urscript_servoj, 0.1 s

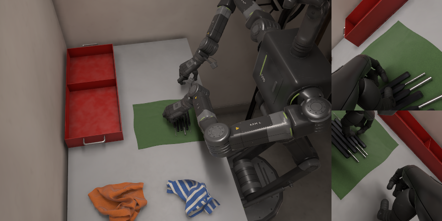R joints 25 89 -61 136 25 -43 65, 306 -310 47, 0 1 -100, 98 18 0, 12, tips 18 28 107, 17 66 108, 6 43 74, -9 41 66, -21 39 59. L joints 71 -2 -104 88 33 -79 99, 417 -126 8, 0 0 -100, -100 8 0, 5, tips 18 -31 107, 19 -58 108, 6 -45 65, -10 -42 57, -21 -41 52. Torso joints 360. Base. Camera 622 759 1234, -12 -61 -79, -98 18 0
servoj([0.4317, 1.5570, -1.0707, 2.3806, 0.4336, -0.7535, 1.1259]) # right
rq_move(224) # right
set_thumb([0.018, 0.028, 0.107]) # right
set_index([0.017, 0.066, 0.108]) # right
set_middle([0.006, 0.043, 0.074]) # right
set_ring([-0.009, 0.041, 0.066]) # right
set_little([-0.021, 0.039, 0.059]) # right
servoj([1.2465, -0.0335, -1.8214, 1.5427, 0.5748, -1.3854, 1.7238]) # left
rq_move(241) # left
set_thumb([0.018, -0.031, 0.107]) # left
set_index([0.019, -0.058, 0.108]) # left
set_middle([0.006, -0.045, 0.065]) # left
set_ring([-0.010, -0.042, 0.057]) # left
set_little([-0.021, -0.041, 0.052]) # left
set_torso([0.360])
set_base([0.000, 0.000, 0.0000])

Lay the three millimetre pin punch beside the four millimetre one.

rq_move(223) # right
set_index([0.018, 0.066, 0.108]) # right
set_middle([0.006, 0.044, 0.073]) # right
set_ring([-0.010, 0.041, 0.066]) # right
set_little([-0.021, 0.040, 0.059]) # right
rq_move(217) # left
set_thumb([0.018, -0.026, 0.108]) # left
set_index([0.018, -0.067, 0.108]) # left
set_middle([0.006, -0.044, 0.070]) # left
set_ring([-0.010, -0.040, 0.060]) # left
set_little([-0.022, -0.040, 0.055]) # left
